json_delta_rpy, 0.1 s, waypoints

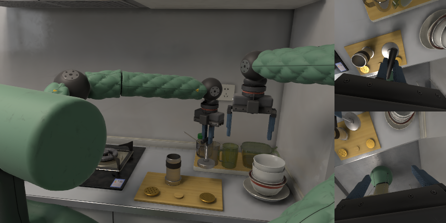R 615 -356 331, 0 0 -100, 0 -100 0, 110. L 816 -217 217, 0 0 -100, -43 -90 0, 15. Camera -200 -283 618, 94 22 -27, 23 -97 2

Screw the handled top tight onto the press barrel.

{"right": {"position": {"x": -0.1, "y": -0.4, "z": 0.2}, "rotation": {"roll": -0.1, "pitch": -0.1, "yaw": 0.0}}, "left": {"position": {"x": -1.2, "y": 17.1, "z": 21.4}, "rotation": {"roll": 0.1, "pitch": 0.0, "yaw": 20.0}, "grip": 0.00}}
